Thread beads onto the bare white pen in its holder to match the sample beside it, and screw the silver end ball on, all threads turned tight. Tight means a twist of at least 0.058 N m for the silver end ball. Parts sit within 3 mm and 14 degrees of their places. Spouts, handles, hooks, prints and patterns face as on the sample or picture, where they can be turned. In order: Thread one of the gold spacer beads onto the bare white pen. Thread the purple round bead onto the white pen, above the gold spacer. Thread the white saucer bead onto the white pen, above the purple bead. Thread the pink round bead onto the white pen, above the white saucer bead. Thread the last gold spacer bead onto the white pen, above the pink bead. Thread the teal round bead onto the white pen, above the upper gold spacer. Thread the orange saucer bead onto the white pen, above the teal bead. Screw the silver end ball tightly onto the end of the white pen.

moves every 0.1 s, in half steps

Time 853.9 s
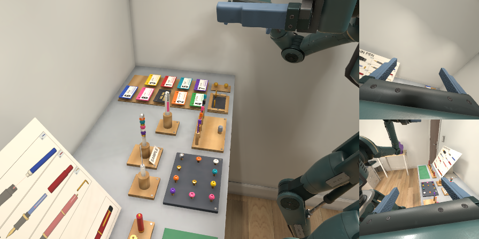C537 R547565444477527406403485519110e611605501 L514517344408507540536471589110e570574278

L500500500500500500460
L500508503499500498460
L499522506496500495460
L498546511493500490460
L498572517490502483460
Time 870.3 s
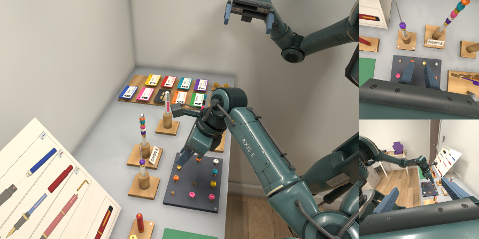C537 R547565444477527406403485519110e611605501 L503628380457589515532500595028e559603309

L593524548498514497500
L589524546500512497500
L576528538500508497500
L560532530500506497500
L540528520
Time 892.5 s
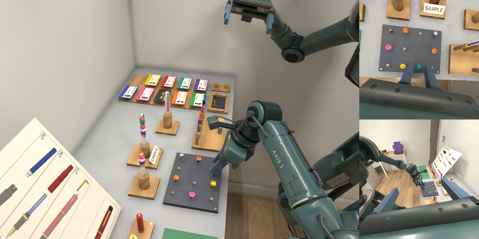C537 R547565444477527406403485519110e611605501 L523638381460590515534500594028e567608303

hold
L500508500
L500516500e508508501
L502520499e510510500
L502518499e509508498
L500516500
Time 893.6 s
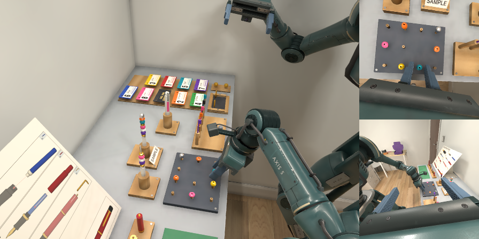C537 R547565444477527406403485519110e611605501 L523643381460590515534500594028e569610303

L500502500
hold
hold
hold
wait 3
L500492500
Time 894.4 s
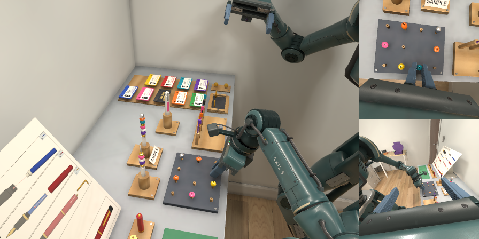C537 R547565444477527406403485519110e611605501 L523643381460590515534500594014e569610303

L500480500
L494460499
L485446496
L462436489500498500500
L441434482500494500500
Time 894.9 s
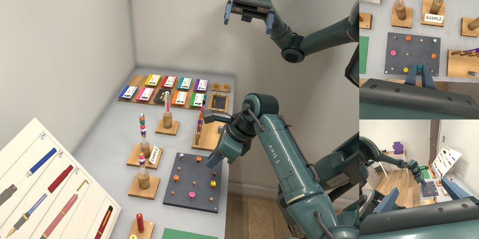C537 R547565444477527406403485519110e611605501 L518631379459590514533500595014e565606304

L426434478500492500500
L419440478500492500500
L418442477500492500500
L416442475500492500500e467470520
L416446478500494500500e468472524
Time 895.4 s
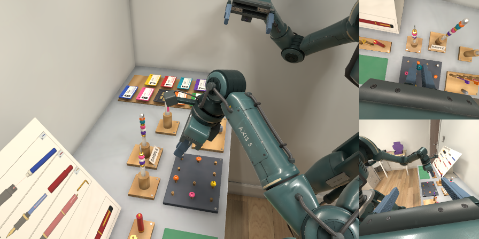C537 R547565444477527406403485519110e611605501 L496615373459591511526499597014e555598307

L420452483500494500500
L427464490
L438478497500496503500
L451490502
L467496502
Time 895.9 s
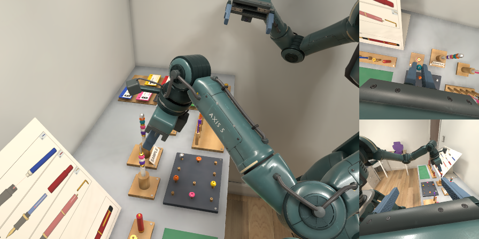C537 R547565444477527406403485519110e611605501 L480608371459590510523500597014e548591314

L482500503
hold
L500500500
hold
L500500500
L491502502
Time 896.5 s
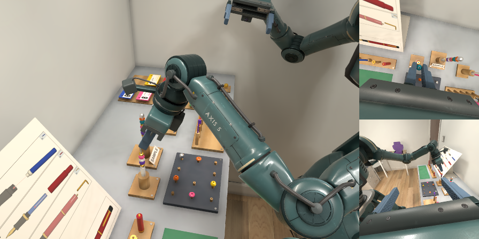C537 R547565444477527406403485519110e611605501 L478608371458590510523500597014e547590315

L482502503
L484502502
L491500502
L497506500
L500510500
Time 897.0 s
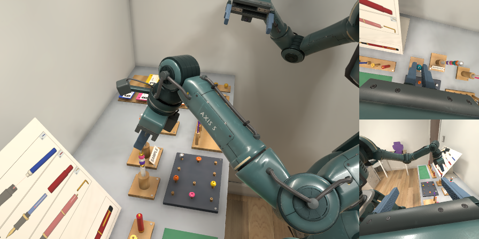C537 R547565444477527406403485519110e611605501 L476609372458590510523500597014e547590317

L500518500
L500520500
L500524500
L500522500
L500516500
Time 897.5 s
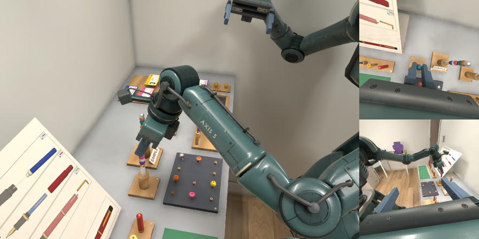C537 R547565444477527406403485519110e611605501 L476614372458590510523500597014e548592316

L500508500500500500514
L500504500
hold
hold
hold
hold
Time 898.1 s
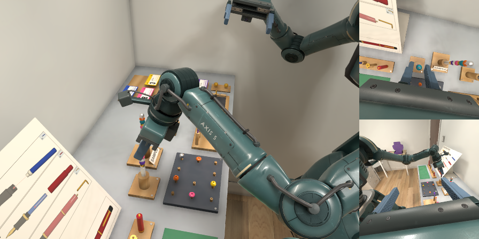C537 R547565444477527406403485519110e611605501 L475615372458590510523500597028e548592316

L510498497
L525498496
L546502498500502500500
L565510506500504500500
L570526527500508500500
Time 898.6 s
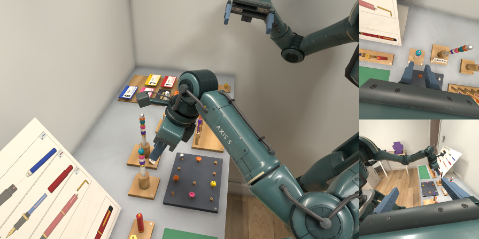C537 R547565444477527406403485519110e611605501 L486616372458590511525500597028e551595312

L570542547501510502500
L569550558501512502500e523538510
L569548558501512502500e522538516
L566548555501512502500
L561548552501512502500
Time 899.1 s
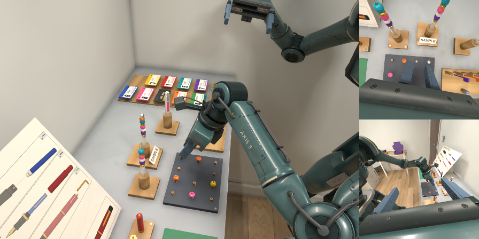C537 R547565444477527406403485519110e611605501 L504629387458589516535500594028e557604313

L552546543500510500500
L542540533
L530532520
L520524513
L509514506
